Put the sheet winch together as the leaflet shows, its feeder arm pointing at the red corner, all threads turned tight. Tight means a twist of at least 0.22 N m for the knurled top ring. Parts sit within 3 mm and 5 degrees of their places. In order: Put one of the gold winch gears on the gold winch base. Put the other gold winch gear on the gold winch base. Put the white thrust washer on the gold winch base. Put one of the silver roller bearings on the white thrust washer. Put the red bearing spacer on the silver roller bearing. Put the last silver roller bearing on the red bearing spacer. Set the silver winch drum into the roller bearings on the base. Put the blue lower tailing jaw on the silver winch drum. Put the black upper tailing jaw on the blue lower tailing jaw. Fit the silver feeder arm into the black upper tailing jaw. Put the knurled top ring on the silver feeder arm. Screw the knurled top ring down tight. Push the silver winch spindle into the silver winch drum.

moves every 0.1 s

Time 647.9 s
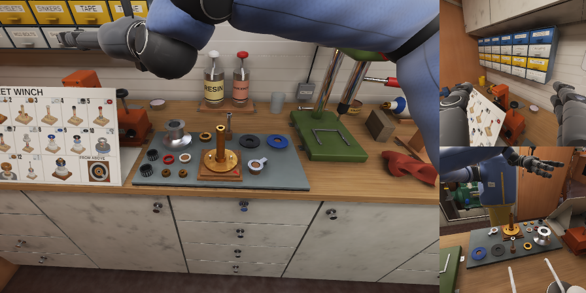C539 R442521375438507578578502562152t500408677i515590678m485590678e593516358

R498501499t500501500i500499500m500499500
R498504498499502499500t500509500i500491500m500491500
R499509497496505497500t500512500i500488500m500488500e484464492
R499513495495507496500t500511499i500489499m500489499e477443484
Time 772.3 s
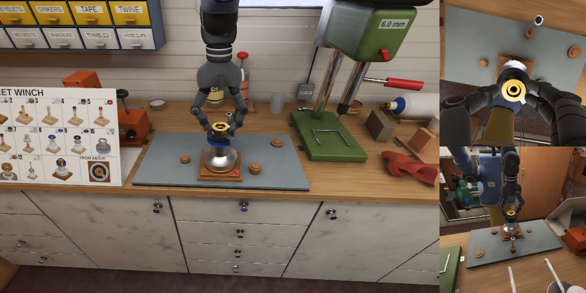C539 R499577374500600500598500519050t500463677i515536678m485536678e574439304

R499500498500451500500
R498500498500451500500
R499500499500451500500t500503500i500497500m500497500
R500501499500457500500t500505500i500495500m500495500e496498498
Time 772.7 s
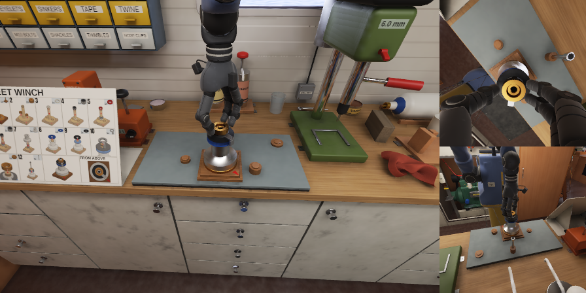C539 R499577374500600500566500575050t500463677i515536678m485536678e567434298

R499500498500466500500t500505500i500495500m500495500e513506509
R500501499500480500500t500505500i500495500m500495500e518510514
R500502499500493500500t500505500i500495500m500499500e513508511
R498501499t500501500i500495500m500501500
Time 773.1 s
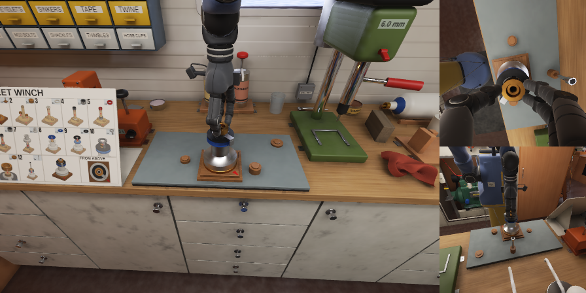C539 R500577373500600500528500596040t500468677i515530678m485531678e573437301

Rt500507498i500495499m500495499
Rt500516495i500488496m500487497
Rt500520493i500485495m500484495
Rt500517494i500487496m500487496
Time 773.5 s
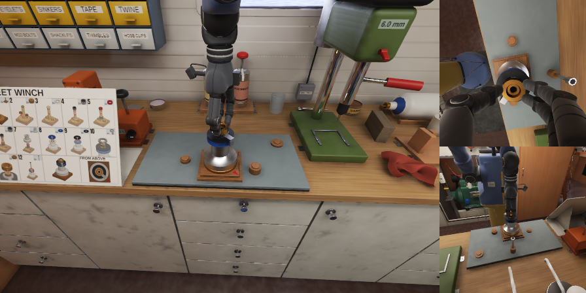C539 R500577374500600500528500596037t500470676i515529678m485529678e573437302

R499500499500508500500t500518494i500486496m500486496
R499500499500518500500
R499500499500530500500t500519494m500485496
R499500500500542500500t500521493i500484495m500483495
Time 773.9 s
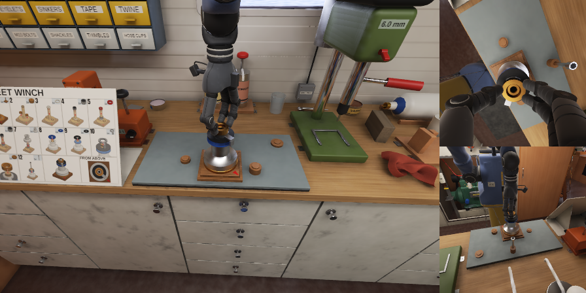C539 R500577374500600500553500585037t500470676i515529678m485529678e576439304

R499500500500548500500t500524491i500482494m500481494
R499500500500549500500
R499500500500549500500e511511512
R499500500500549500500t500524492m500482495
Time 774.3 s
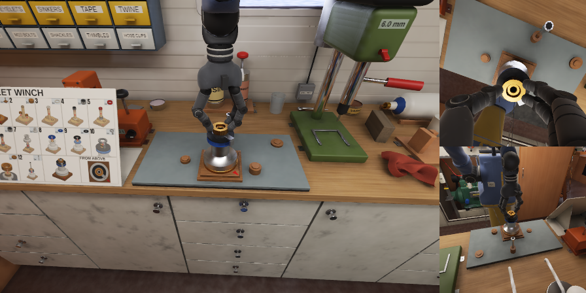C539 R499577374500600500599500517036t500470676i515528678m485529678e582445310

R499500499501549500500
R500500499500548500500e510512511
R500500499500548500500
R500500499500549499500
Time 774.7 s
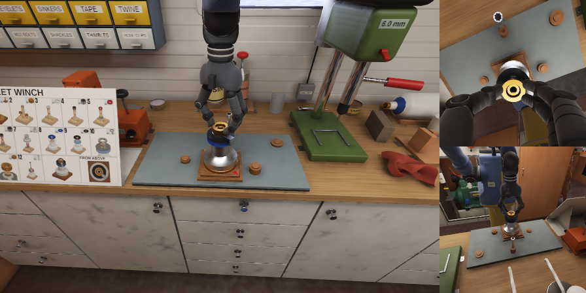C539 R500577374500600500588501453036t500470676i515528678m485529678e588450315

R500500499500549500500e508512512
R500500499500549500500
R500500499500549500500
R500500498500549500500e506512510
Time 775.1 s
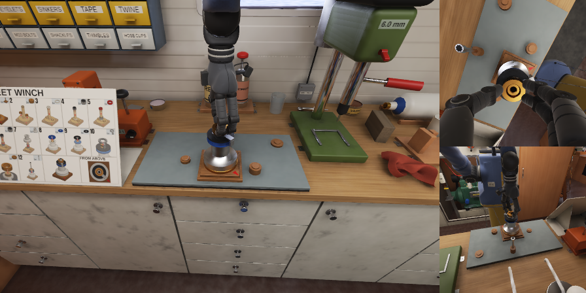C539 R500578374500600500532501405036t500470676i515528678m485529678e593456321

R500500498500548500500
R500500498500547500500e505511509
R500500498499547500500
R499501498499547500500e504511509
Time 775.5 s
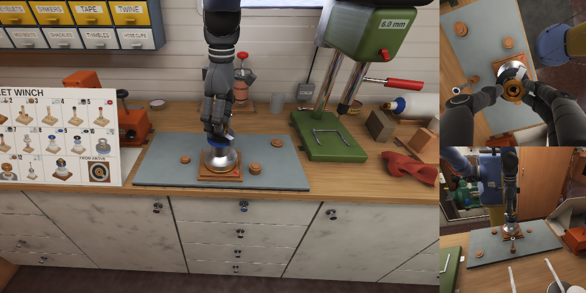C539 R500578374499600500452500413036t500470676i515528678m485529678e596461324

R499500498500546500500
R499500497500546500500
R499500498499547500500e503511509
R499500498499547500500
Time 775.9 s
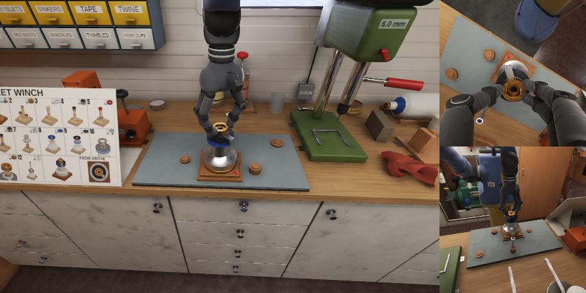C539 R500578374500600500406500466036t500470676i515528678m485529678e598466328

R498500497500546500500
R498500498500546500500e502510507
R498500498500547500500
R498500498500547500500e502510507
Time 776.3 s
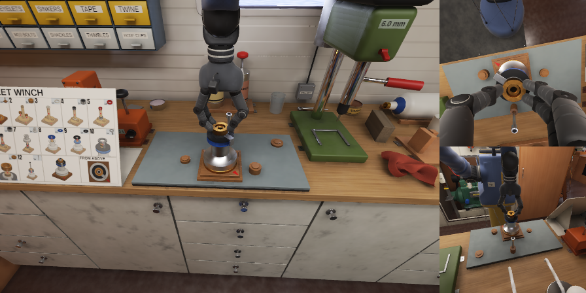C539 R500578373500600501407500537036t500470676i515529678m485529678e600471331

R498500498500546500500
R498500499500545500500e502508506
R498500499500540501500e497492495
R498500499500532501500e492476484
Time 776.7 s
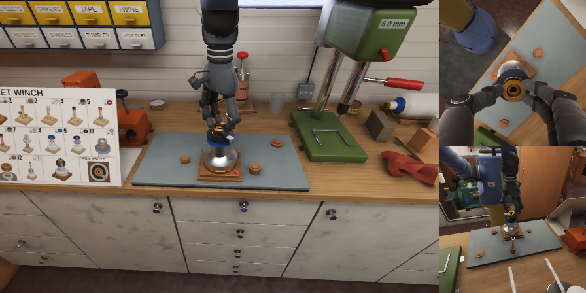C539 R500578373500600500448500585036t500470676i515529678m485529678e600472332

R498500499500519500500e493481487
hold
hold
R499500499
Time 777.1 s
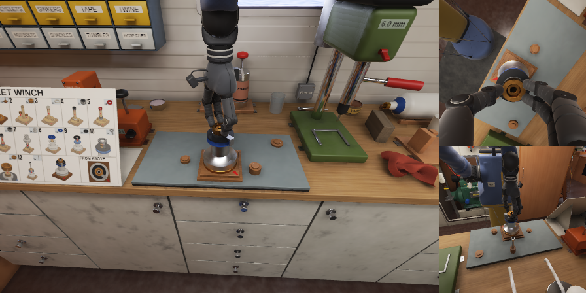C539 R500578373500600500458500591036t500470676i515528678m485529678e598467329

Rt500519494i500485496m500485496
Rt500507498i500494499m500494499
R499499499500499500500t500499500i500501500m500501500
R499499499500492500500t500498500i500502500m500502500
R499499499500482500500t500497500i500503500m500503500
